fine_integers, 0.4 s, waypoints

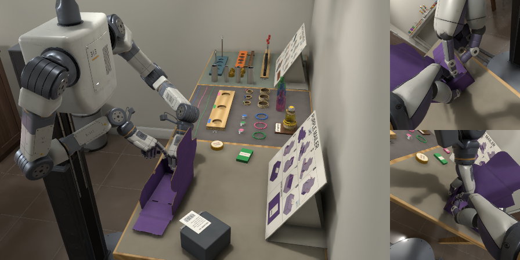R 236 62 896, 5 2 -100, 100 -4 5, 0, tips 33 78 94, 30 115 119, 5 40 64, -10 38 58, -22 38 55. L 337 75 857, 1 1 -100, 19 98 1, 4, tips 15 -39 123, 20 -58 125, 4 -57 123, -13 -57 121, -27 -61 109. Base. Camera 674 -1061 1765, -19 83 -53, 98 20 -3
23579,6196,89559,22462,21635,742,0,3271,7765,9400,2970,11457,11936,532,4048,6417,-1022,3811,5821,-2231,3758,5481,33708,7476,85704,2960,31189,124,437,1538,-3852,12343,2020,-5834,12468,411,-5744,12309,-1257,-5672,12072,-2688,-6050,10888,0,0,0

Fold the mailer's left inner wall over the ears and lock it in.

23104,6537,91613,22171,21592,749,0,3261,7758,9399,2866,10402,12341,530,4050,6406,-1027,3818,5814,-2206,3751,5476,33577,7488,85440,3009,31250,81,0,1553,-5903,11523,2029,-4531,11959,433,-4995,11930,-1229,-5521,11975,-2718,-6047,10852,-5,-2,-2
